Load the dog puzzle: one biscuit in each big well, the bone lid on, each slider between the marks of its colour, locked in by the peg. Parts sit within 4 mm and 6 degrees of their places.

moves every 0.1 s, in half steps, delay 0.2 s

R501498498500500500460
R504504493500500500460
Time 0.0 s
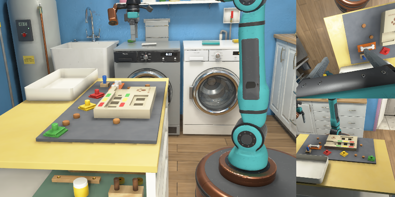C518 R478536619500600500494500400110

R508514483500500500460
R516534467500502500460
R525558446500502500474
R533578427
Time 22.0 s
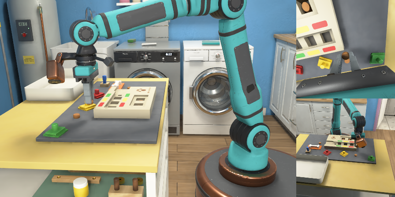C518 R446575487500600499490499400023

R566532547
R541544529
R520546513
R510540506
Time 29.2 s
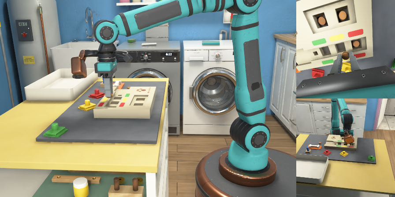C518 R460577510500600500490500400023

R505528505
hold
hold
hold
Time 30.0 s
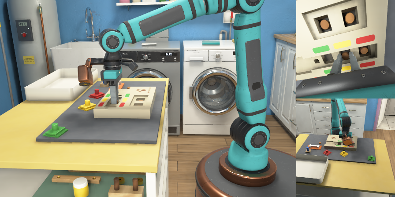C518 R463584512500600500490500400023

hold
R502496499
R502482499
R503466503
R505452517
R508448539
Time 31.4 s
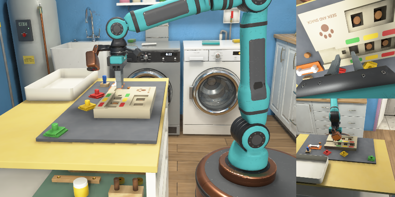C518 R467575537500600500490500401034

R526506652
R524516638
R518522607
R513526573
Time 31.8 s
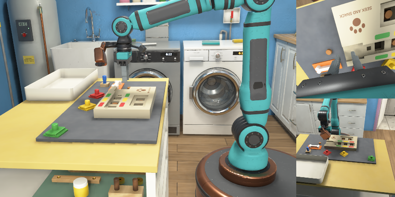C518 R470575561500600499490499401034

R508520539
hold
hold
hold
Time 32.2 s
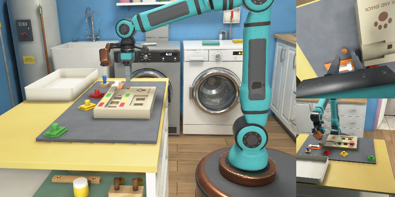C518 R473579574500600500490500400034

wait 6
R501498498
hold
hold
R502508499
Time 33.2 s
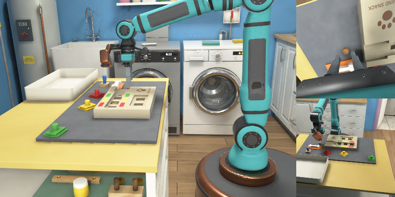C518 R473580575500600500490500400034

R502518499
R502534499
R500544500
R500544500
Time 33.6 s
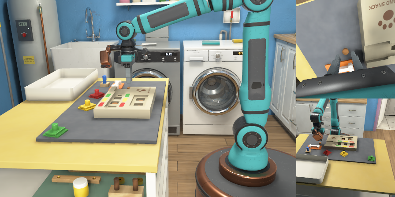C518 R473581575500600500490500400034

R502536499
R502522499
hold
hold
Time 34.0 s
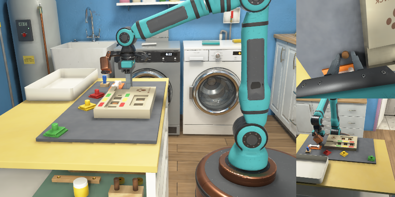C518 R473588575500600500490500400034

hold
hold
R502498499500500500497
hold
R502498499500500500497
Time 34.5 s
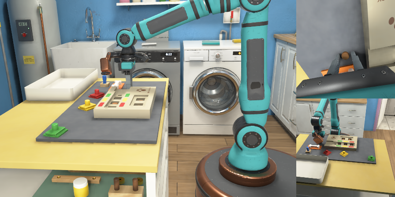C518 R472589575500600500490500400034

hold
R502498499500500500497
hold
R502498499500500500497
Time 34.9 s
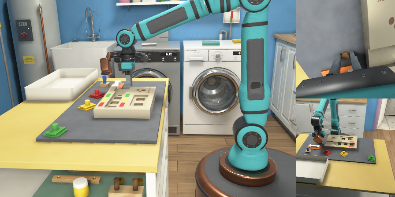C518 R472589575500600500490500400028

hold
R502496499
R502482499
R501464496
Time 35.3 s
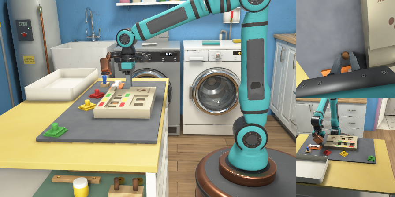C518 R473589575500600500490500400023

R499440480
R495424456
R487428421
R481442389
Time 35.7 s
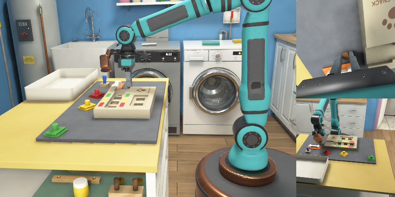C518 R472584574500600500490500401023

R477464365
R476482353
R475492349
R477500349
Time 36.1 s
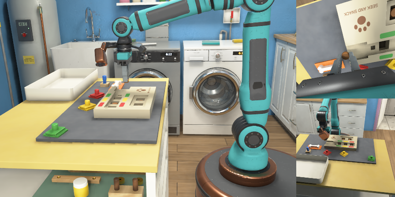C518 R469575558500600501490501401023

R477508357
R481516373
R486532407
R491544442
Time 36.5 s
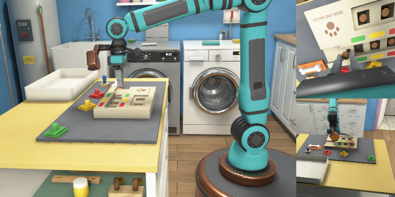C518 R466575536500600501490501401023

R497546472
R499542490
R501528498
hold
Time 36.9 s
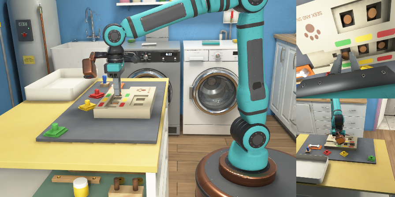C518 R464582527500600501490501400023

hold
hold
hold
hold
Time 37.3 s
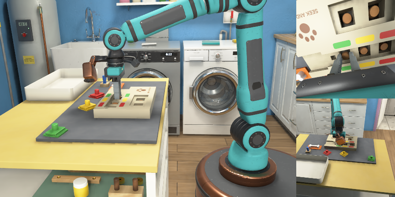C518 R464585527500600500490500400023

hold
R502498499500500500511
hold
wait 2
R501490502
